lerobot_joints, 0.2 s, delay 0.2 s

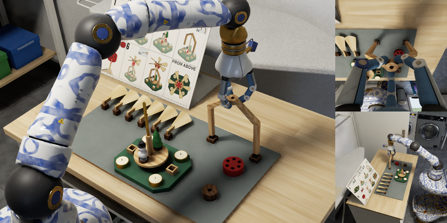R joints -3 47 -49 67 34 79 89, 580 -215 190, 0 0 -100, -65 -76 0, 22, tips 0 -16 145, 15 8 145, -20 12 146. Torso joints 502. Base. Camera -375 -594 959, 67 41 -61, 47 -88 -8
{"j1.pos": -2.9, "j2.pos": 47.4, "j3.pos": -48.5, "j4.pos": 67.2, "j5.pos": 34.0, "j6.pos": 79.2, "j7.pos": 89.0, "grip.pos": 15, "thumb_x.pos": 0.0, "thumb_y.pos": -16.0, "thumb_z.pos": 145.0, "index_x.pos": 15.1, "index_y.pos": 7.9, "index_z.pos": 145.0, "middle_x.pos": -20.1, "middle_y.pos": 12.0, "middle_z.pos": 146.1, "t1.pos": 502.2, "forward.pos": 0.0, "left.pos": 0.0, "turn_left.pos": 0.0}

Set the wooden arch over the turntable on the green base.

{"j1.pos": -5.7, "j2.pos": 40.5, "j3.pos": -50.6, "j4.pos": 64.3, "j5.pos": 30.0, "j6.pos": 87.7, "j7.pos": 92.3, "grip.pos": 5, "thumb_x.pos": 0.0, "thumb_y.pos": -3.8, "thumb_z.pos": 138.5, "index_x.pos": -1.6, "index_y.pos": 0.0, "index_z.pos": 135.5, "middle_x.pos": 0.2, "middle_y.pos": -0.1, "middle_z.pos": 135.1, "t1.pos": 502.2, "forward.pos": -0.1, "left.pos": -0.1, "turn_left.pos": 0.0}
